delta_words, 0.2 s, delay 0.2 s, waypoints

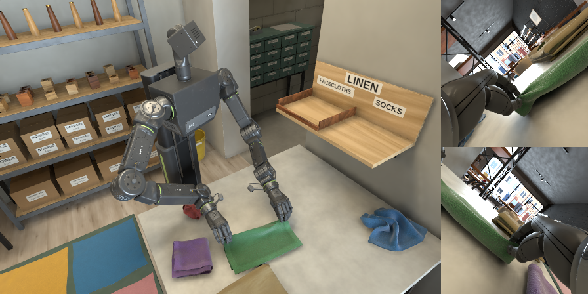R -39 860 602, 29 83 -47, 43 -55 -72, 3, tips 14 36 103, 18 50 106, 3 51 105, -11 44 102, -23 46 92. L 175 862 685, 18 83 -52, -27 55 79, 5, tips 14 -36 103, 18 -53 105, 3 -53 105, -11 -48 102, -23 -50 92. Base. Camera 907, -4 58 81, 100 8 0

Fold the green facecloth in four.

R left 11 down 20 away 31 tipaway 1 ccw 1 close 3t500508497i499491497m500495498r500500500l500500500 L left 12 down 20 away 30 tipaway 1 close 5t500493498i499507498m500502499r500500500 B500500500
